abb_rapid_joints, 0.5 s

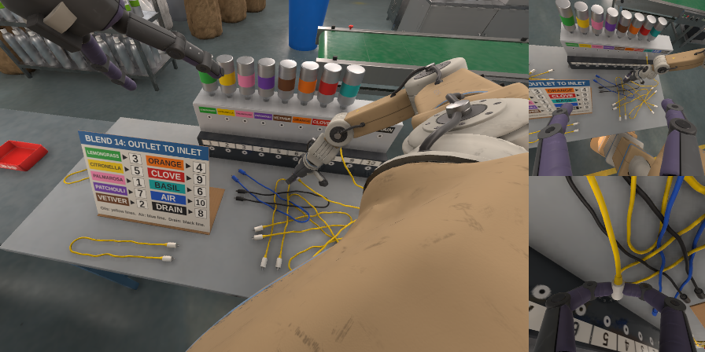R joints 46 74 -92 98 -27 -24 18, 331 -487 56, 34 -5 -94, 13 99 0, 9, tips 0 -12 128, 0 14 129. L joints 138 -10 -104 71 -36 41 -120, 365 -165 555, 11 -57 -82, -83 -51 25, 126, tips 0 75 146, 0 -74 147. Torso joints 663. Base. Head -45 52. Camera 67 -57 705, 43 -43 -79, -71 -71 0
T_ROB_R: MoveAbsJ [46.0,73.9,-91.5,97.6,-27.0,-24.0,17.7], vmax, fine, tool0;
T_ROB_R: g_MoveTo 8.7;
T_ROB_R: Set_thumb [0.0,-11.8,128.3];
T_ROB_R: Set_index [0.0,13.5,129.0];
T_ROB_L: MoveAbsJ [137.8,-10.1,-104.4,70.5,-36.2,41.3,-120.4], vmax, fine, tool0;
T_ROB_L: g_MoveTo 126.1;
T_ROB_L: Set_thumb [0.0,74.5,146.0];
T_ROB_L: Set_index [0.0,-74.1,146.5];
Set_torso [663.0];
Set_base [0.0,0.0,0.0];
Set_head [-45.0,52.1];

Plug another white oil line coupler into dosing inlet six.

T_ROB_R: MoveAbsJ [48.6,65.8,-85.7,95.0,-46.9,-36.9,62.0], vmax, fine, tool0;
T_ROB_R: g_MoveTo 0.0;
T_ROB_R: Set_thumb [0.0,3.2,118.3];
T_ROB_R: Set_index [0.0,-12.5,112.0];
T_ROB_L: MoveAbsJ [137.7,-10.2,-104.4,70.7,-36.2,41.1,-120.3], vmax, fine, tool0;
